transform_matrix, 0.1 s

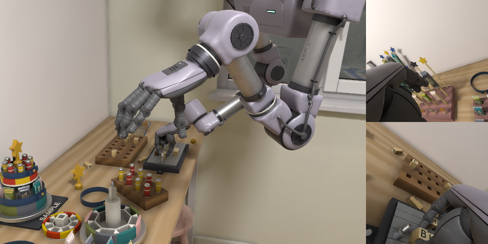R 216 -355 56, -1 -9 -100, 67 -74 6, 7, tips 15 31 124, 22 61 126, 5 45 62, -12 43 56, -28 40 51. L 439 260 394, 17 0 -99, -99 0 -17, 96, tips 15 12 123, 26 -105 124, 5 -106 125, -16 -106 122, -40 -102 103. Base. Camera 603 833 620, -34 -88 -33, -94 35 5
right matrix: 0.745 0.667 -0.012 0.216 0.664 -0.742 -0.093 -0.355 -0.071 0.062 -0.996 0.056; gripper: 0.007; thumb: 0.015 0.031 0.124; index: 0.022 0.061 0.126; middle: 0.005 0.045 0.062; ring: -0.012 0.043 0.056; little: -0.028 0.040 0.051
left matrix: 0.002 -0.986 0.170 0.439 -1.000 -0.002 0.000 0.260 0.001 -0.170 -0.986 0.394; gripper: 0.096; thumb: 0.015 0.012 0.123; index: 0.026 -0.105 0.124; middle: 0.005 -0.106 0.125; ring: -0.016 -0.106 0.122; little: -0.040 -0.102 0.103
base: 0.000 0.000 0.000

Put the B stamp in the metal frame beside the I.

right matrix: 0.756 0.654 -0.011 0.217 0.651 -0.754 -0.085 -0.356 -0.064 0.057 -0.996 0.083; gripper: 0.011; thumb: 0.015 0.028 0.124; index: 0.022 0.063 0.126; little: -0.028 0.041 0.051
left matrix: 0.002 -0.985 0.170 0.439 -1.000 -0.002 0.000 0.260 0.001 -0.170 -0.985 0.394
